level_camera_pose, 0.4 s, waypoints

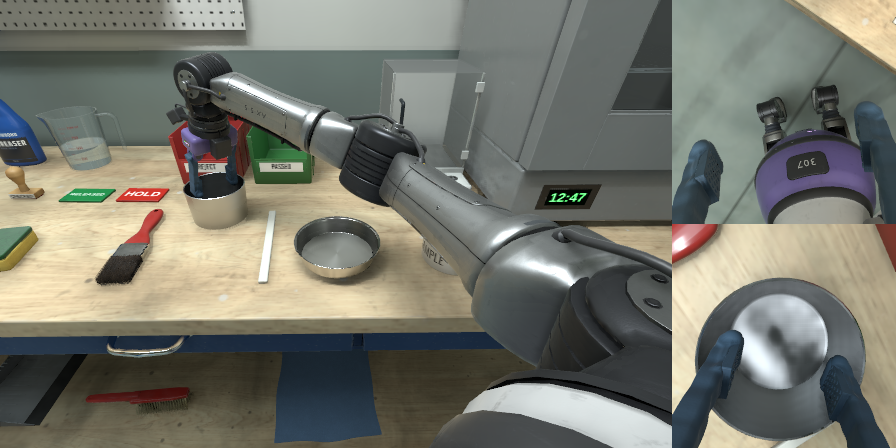R -246 309 605, -18 97 17, 70 0 72, 61. L -284 48 200, 0 100 0, 70 0 72, 100. Camera 389, 0 56 83, 100 0 0
R439577401482597517570500572061 L429512300500600500570500572100

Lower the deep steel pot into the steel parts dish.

R438584401482597518570499572095
